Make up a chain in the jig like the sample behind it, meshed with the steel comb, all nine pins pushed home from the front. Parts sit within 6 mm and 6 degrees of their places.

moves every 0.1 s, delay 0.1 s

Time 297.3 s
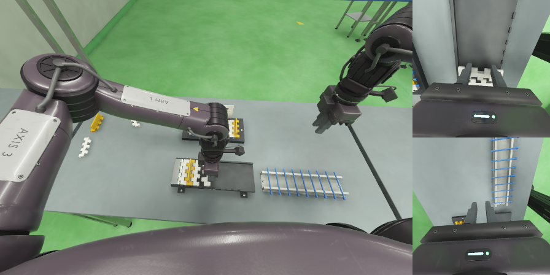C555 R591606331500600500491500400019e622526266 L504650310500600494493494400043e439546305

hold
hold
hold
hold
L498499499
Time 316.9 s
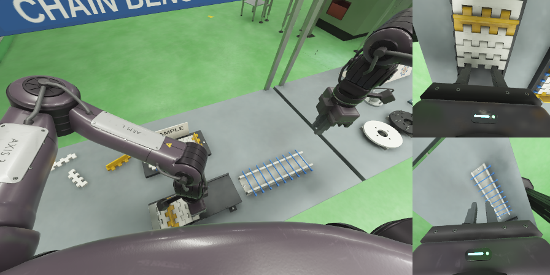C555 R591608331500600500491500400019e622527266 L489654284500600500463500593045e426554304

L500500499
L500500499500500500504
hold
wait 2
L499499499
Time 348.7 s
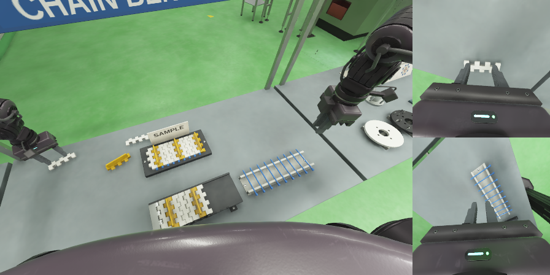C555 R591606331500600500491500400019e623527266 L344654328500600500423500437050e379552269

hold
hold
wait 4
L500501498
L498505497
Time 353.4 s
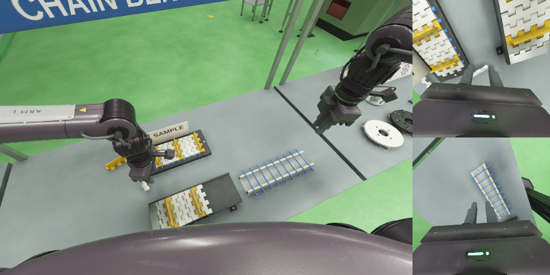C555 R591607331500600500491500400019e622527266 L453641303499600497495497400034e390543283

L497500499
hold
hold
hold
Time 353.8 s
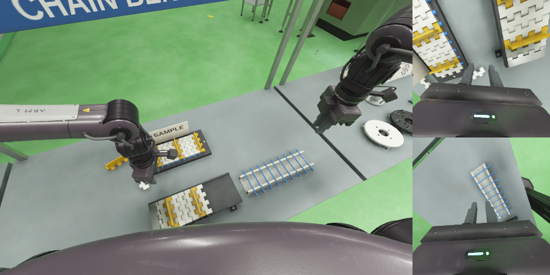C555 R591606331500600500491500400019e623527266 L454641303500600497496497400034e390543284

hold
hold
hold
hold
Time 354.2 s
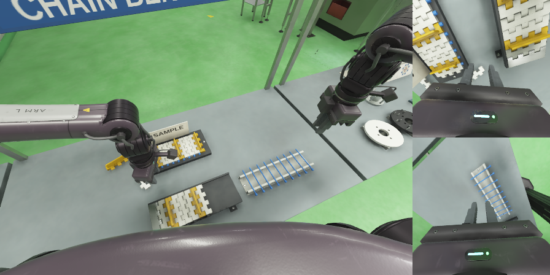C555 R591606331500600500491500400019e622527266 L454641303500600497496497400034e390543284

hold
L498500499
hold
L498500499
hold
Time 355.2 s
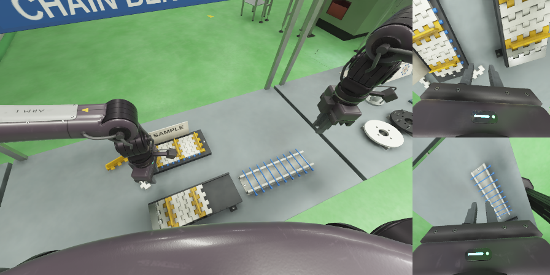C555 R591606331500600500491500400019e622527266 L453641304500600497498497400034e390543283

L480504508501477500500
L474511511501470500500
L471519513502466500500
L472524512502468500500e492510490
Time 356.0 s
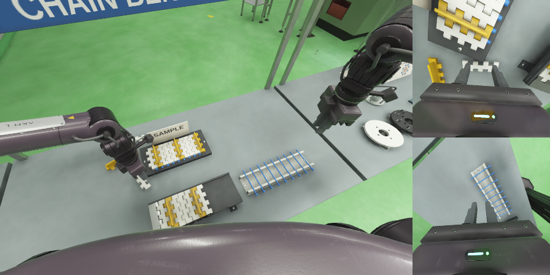C555 R591606331500600500491500400019e623527266 L435654312500600500566500424050e382550274

hold
hold
L500499498500500500500
hold
hold
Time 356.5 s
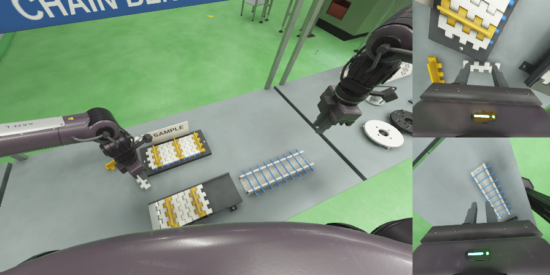C555 R591606331500600500491500400019e622527266 L435654313500600500567500426050e382551274

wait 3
L501502499
L502505499
L501511499
L500515499
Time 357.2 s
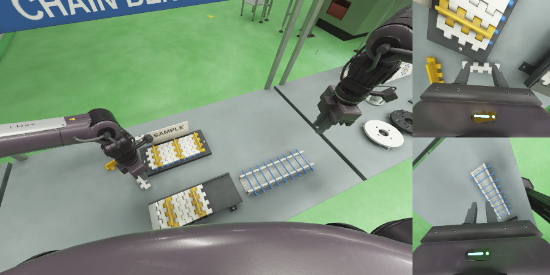C555 R591606331500600500491500400019e622527266 L435655312500600500567500426050e382551274

L499517499
L499517499
L500512499
L500506499
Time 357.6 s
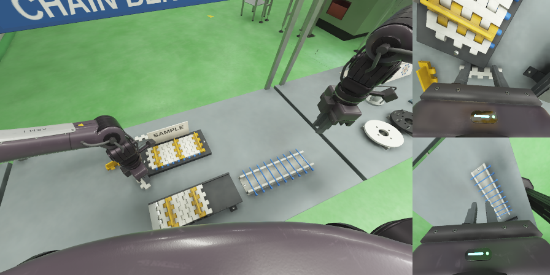C555 R591606331500600500491500400019e622527266 L435663312500600500567500426050e384555276

L500502499
hold
L499500499
L499500499500500500484
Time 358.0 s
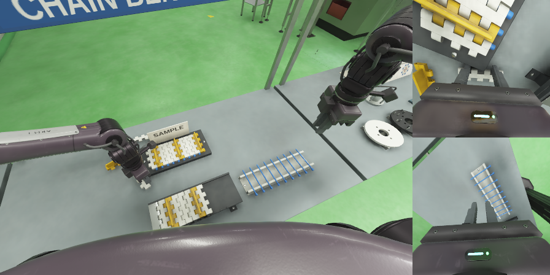C555 R591606331500600500491500400019e622527266 L435665313500600500567500425050e384556276

hold
hold
hold
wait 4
L500495499
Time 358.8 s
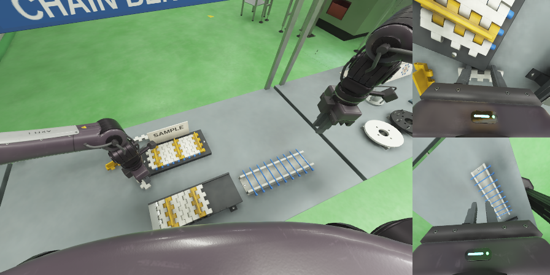C555 R591606331500600500491500400019e622527266 L435665312500600500567500425044e384556276

L500489499
L500479499
L501470499e496485497
L506465497500501500500e499482500
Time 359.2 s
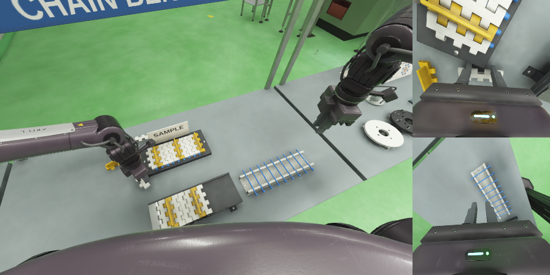C555 R591606331500600500491500400019e622527266 L436660312500600500567500425044e383554275

L515463494500502500500
L529464491499504500500
L541465488499506500500
R500499499 L548469486499506499500e527478528
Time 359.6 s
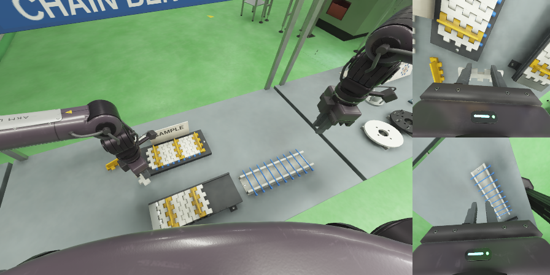C555 R591606331500600500491500400019e623527266 L443644310500600500564500423044e384547277

L552476485499507499500e535472532
L553486484499507499500e543479533
L552495483499507499500e543491530
L552499483499507499500e545500528
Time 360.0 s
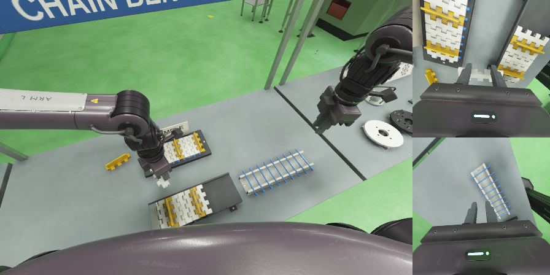C555 R591607331500600499491500400019e622527266 L465634304501600499556499417044e398537290

L552501484499507499500e548503525
L552507484499507499500
L551514484499507499500
L549520485499507499500
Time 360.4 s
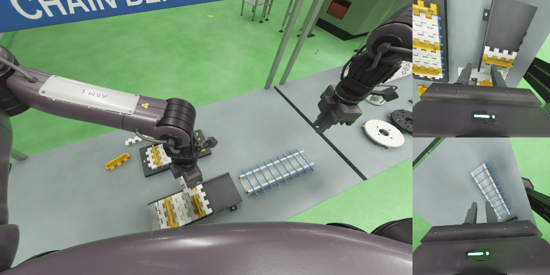C555 R591606331500600500491500400019e622527266 L489634297501600497546497412044e420537301

L543525486499506499500
L530526490500504499500
L518523494500502499500
L507516497500501499500e512508501
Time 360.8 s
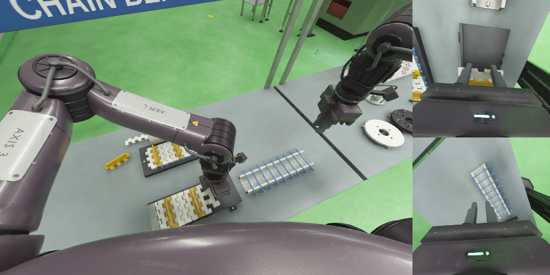C555 R591606331500600500491500400019e621526266 L507645292501600495538495408044e440546306

L501508498
L499503499
hold
L499499499
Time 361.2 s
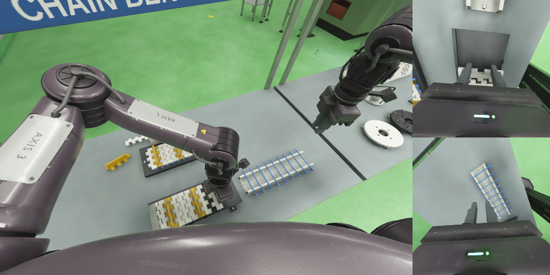C555 R591606331500600500491500400019e622527266 L510651291502600495538495407044e443550306

hold
hold
hold
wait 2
L499501500
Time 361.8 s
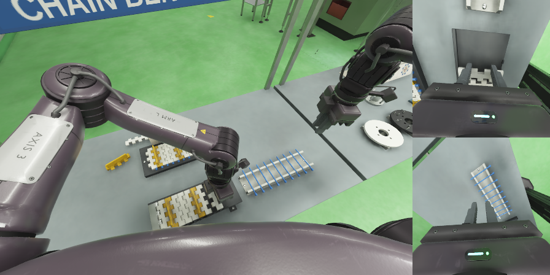C555 R591606331500600500491500400019e622527266 L510651291502600495538495407044e443550306

L498502500
L497503500501501500500
L497503500
L497504500502500501500
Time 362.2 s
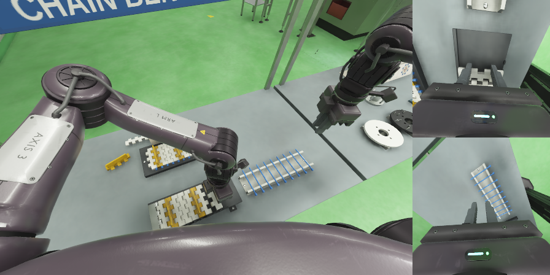C555 R591606331500600500491500400019e622527266 L509652292502600496537495407044e443550306

L497504500504500502500
L497503499
L495502499502500500500
L493500498501500500500
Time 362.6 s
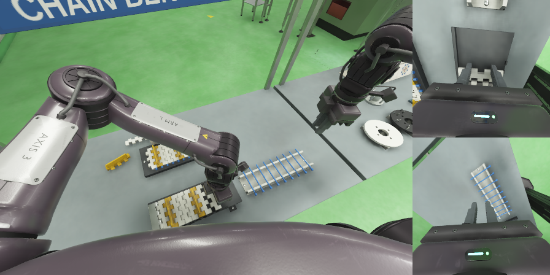C555 R591607331500600500491500400019e621527266 L508653292500600499537499407044e444550306

L492499497
L493499497
L494500498
hold
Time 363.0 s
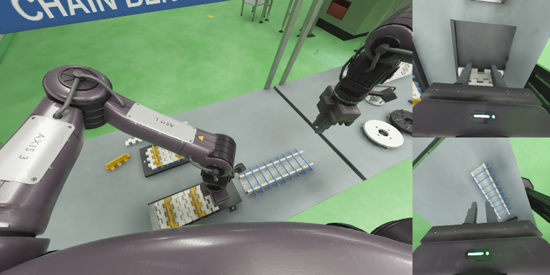C555 R591606331500600500491500400019e622527266 L506654291500600500537500407044e443551306

hold
hold
L498499500500500500510
L498499500500500500506
hold
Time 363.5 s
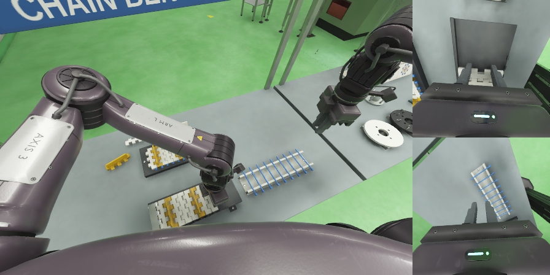C555 R591606331500600500491500400019e622527266 L506654290500600500537500407044e442551306

hold
hold
hold
L500497498
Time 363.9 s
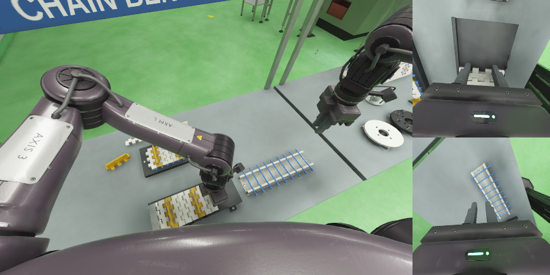C555 R591606331500600499491500400019e622527266 L506654291500600500537500407050e442550306

L500493498
L499484499
L497472502500498500500
L490466508501494500500
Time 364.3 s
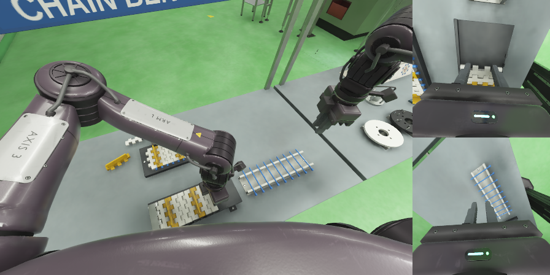C555 R591606331500600500491500400019e622527266 L505648291500600500537500407050e441549306

L479467515500490500500e475475496
L468475522500484500500e469468492
L459485528500480500500e461478490
L455494531500478500500e457492488
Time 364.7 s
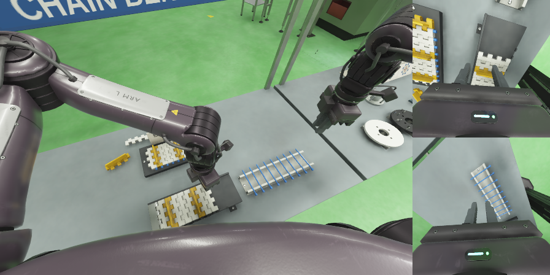C555 R591606331500600499491500400019e622526266 L495635299500600501555501416050e430537304

L453499532500477500500
L453500533500476500500
L453499533500476500500
L453500532500477500500
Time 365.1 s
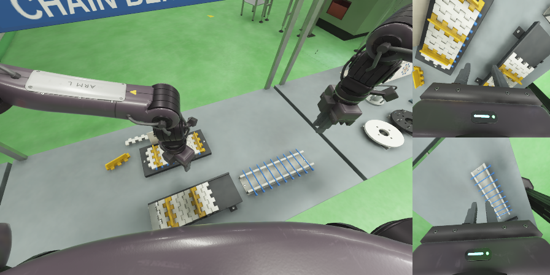C555 R591606331500600500491500400019e622527266 L475634314500600500581500441050e411535297

L453500531500477501500e476499486
L453499531500477501500
L453499533501477500500
L453500532501477500500
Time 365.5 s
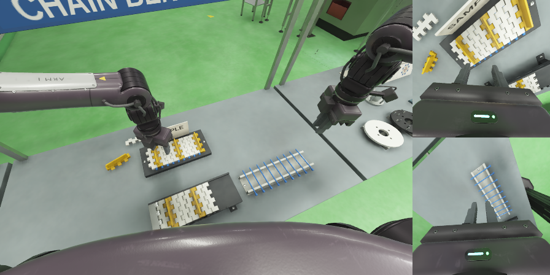C555 R591606331500600500491500400019e622527266 L454635329500600500597500474050e400536290

L453500532500477500500
L454500532500477500500
L454500532500477501500e502502502
L457505530500479501500
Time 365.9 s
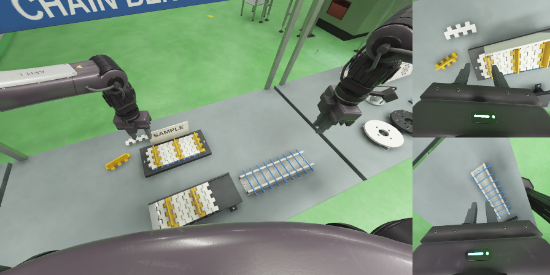C555 R591606331500600500491500400019e623527266 L433635344500600499600500510050e395538287

L464513526501482500500
L474521517501487500500
L486526508501493500500
L494528503
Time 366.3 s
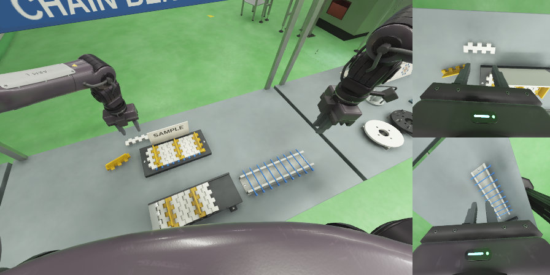C555 R591606331500600500491500400019e623527265 L419642354500600499594500534050e397542289

L498527500500499501500
L500521499
L500513498
L500506498
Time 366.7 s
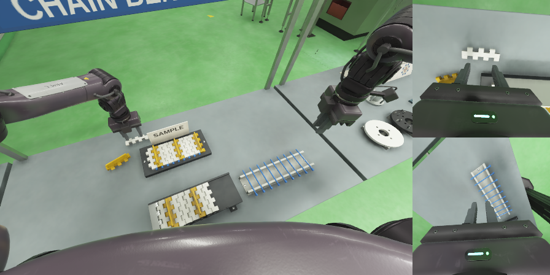C555 R591606331500600500491500400019e622527265 L418653355499600499594501535050e399549291

hold
L500499499
hold
hold
hold
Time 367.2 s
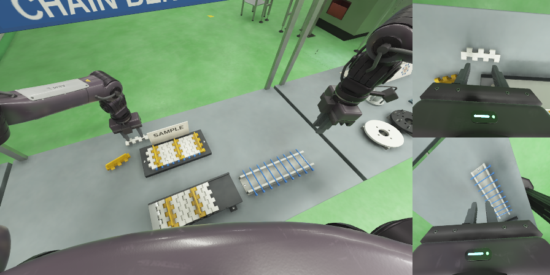C555 R591606331500600500491500400019e622527265 L419654355499600500594501535050e399550291

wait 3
L498502498501500499500
L497505498501499499500
L497510498
L499515499
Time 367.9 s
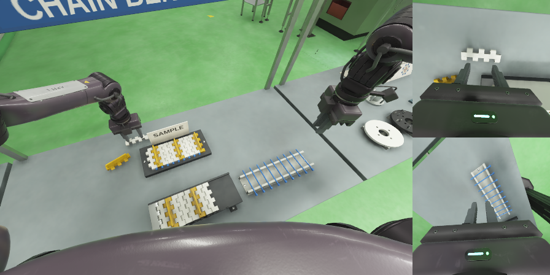C555 R591606331500600500491500400019e622527265 L418655355500600500593500536050e398551291

L500518499
L500517499
L499512498
L499506498
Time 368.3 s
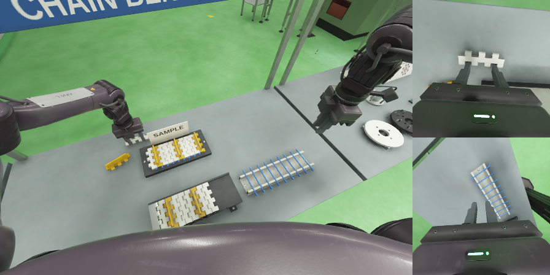C555 R591606331500600500491500400019e622527265 L418663355500600500593500536050e401555292

L499502499
hold
hold
L500499498500500500484
hold
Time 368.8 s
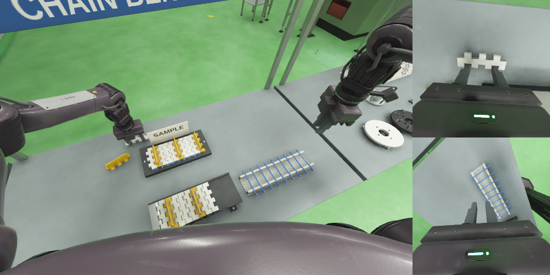C555 R591606331500600500491500400019e622527265 L418665355500600500593500536050e401556292

hold
hold
hold
hold
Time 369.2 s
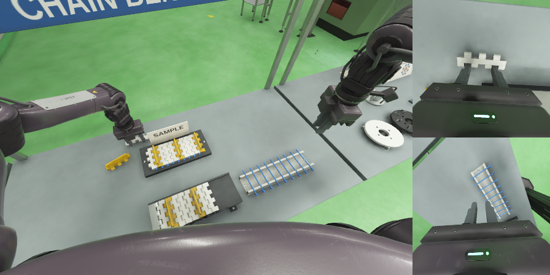C555 R591606331500600500491500400019e622527265 L418665354500600500593500536044e401556292

hold
hold
L500494499
L500488499
L499477499
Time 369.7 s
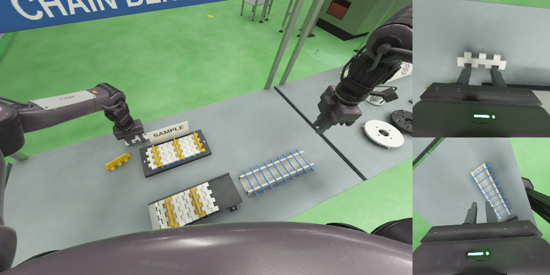C555 R591606331500600500491500400019e622527265 L418664354500600500593500536044e401556292

L499467498
L500462498500501500500e496479497
L501462497500503500500e496478497
L506462495500509500500e496479496
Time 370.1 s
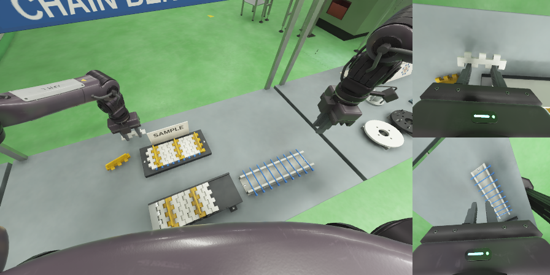C555 R591606331500600500491500400019e623527265 L418651354500600501594500535044e397549290

L512463491499516500500e497480496
L518470488499525500500e500482498
L523480484500532501500e502484499
L525490483500535501500
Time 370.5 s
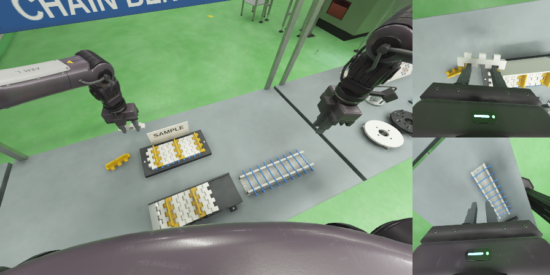C555 R591606331500600500491500400019e623527266 L423636351500600500599500511044e395540287

L526497483500536500500
L526500482500536500500
L525499483500536500500
L525499483500536500500e509491505
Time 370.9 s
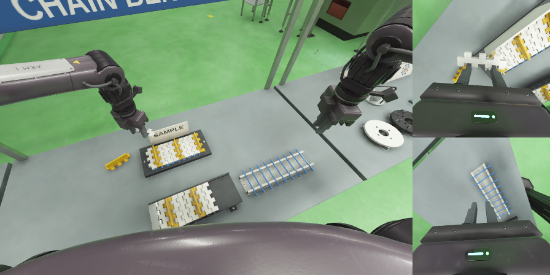C555 R591606331500600500491500400019e622527266 L435633344499600501590501457044e395535287

L526500482500536500500
L526499482500535500500
L525499483500535500500
L525499483500536500500e513492507
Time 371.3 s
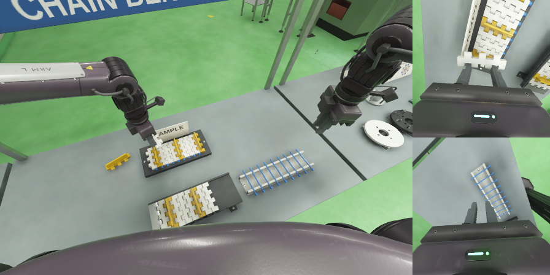C555 R591606331500600500491500400019e622527266 L446633337500600501554501416044e399532289

L525500483501536500500e514491507
L525500483501536499500
L525499483500536499500
L526499482500536500500
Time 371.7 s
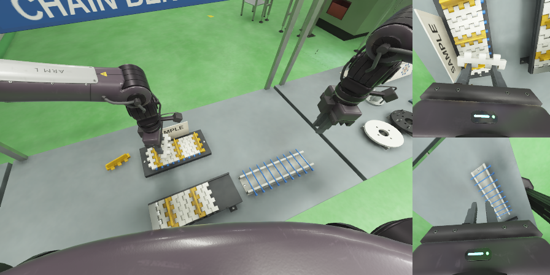C555 R591606331500600500491500400019e622527266 L458633330500600502501502400044e403528291

L525499482501535500500e517492507
L525500483501535499500e519492507
L525499483500536499500
L525499482500536500500
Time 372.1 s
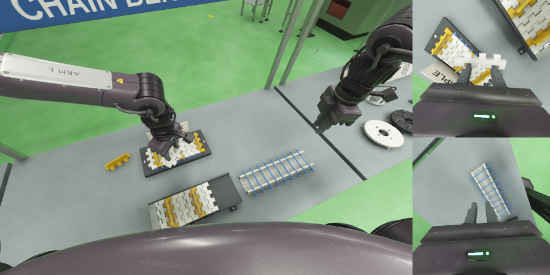C555 R591606331500600500491500400019e622527266 L470633322501600502448503415044e411525294

L525500482500536500500
L526500483500535499500
L526499483500535499500e524492505
L525499483501536499500
